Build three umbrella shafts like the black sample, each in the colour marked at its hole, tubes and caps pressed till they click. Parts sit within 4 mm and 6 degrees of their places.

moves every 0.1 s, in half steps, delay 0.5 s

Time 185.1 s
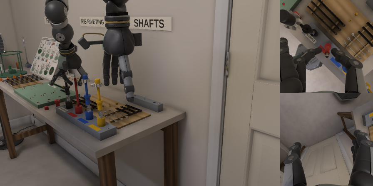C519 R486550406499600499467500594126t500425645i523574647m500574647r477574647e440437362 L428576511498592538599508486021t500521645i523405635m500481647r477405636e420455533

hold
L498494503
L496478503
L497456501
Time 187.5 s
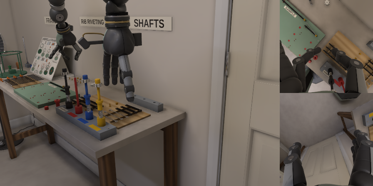C519 R486550406499600499467500594126t500425645i523574647m500574647r477574647e440437362 L412559570502590544598507481025t500522645i523398630m500479647r477397629e382441580

L472536595506502497500e398578528
L474538596506502497500e403582517
L472544595505504498500e412572506
Re503500504 L474548591504504497500e428558499
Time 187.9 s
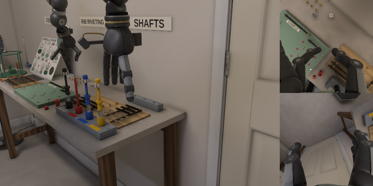C519 R486550406499600499467500594126t500425645i523574647m500574647r477574647e440437362 L405566595505588547597507479025t500522645i523398630m500479647r477397629e354459599

L475554587504502497500e446544495
L479560580506502497500e470530497
L485570567e492528498
L491576552504504497500e512526500
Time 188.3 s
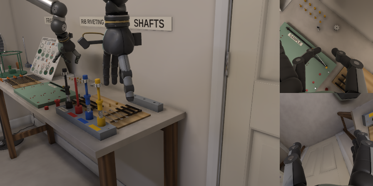C519 R486550406499600499467500594126t500425645i523574647m500574647r477574647e440437362 L400573613506586550597506477025t500522645i523398630m500479647r477397629e338472602

L495568529e520522502
L501552510e526514503
L505528498
L503508495501502498500
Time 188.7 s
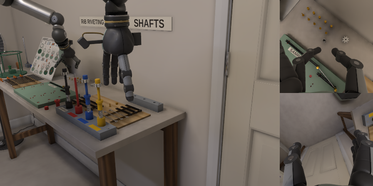C519 R486550406499600499467501594126t500425645i523574647m500574647r477574647e440437362 L394585632507585552597507476025t500522645i523398630m500479647r477397629e325482602

hold
hold
hold
hold
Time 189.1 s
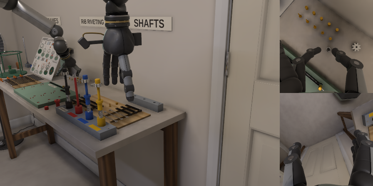C519 R486550406499600499467501594126t500425645i523574647m500574647r477574647e440437362 L392601641508584554596507475025t500522645i523398630m500479647r477397629e329487602

L502498497
L503498495
hold
hold
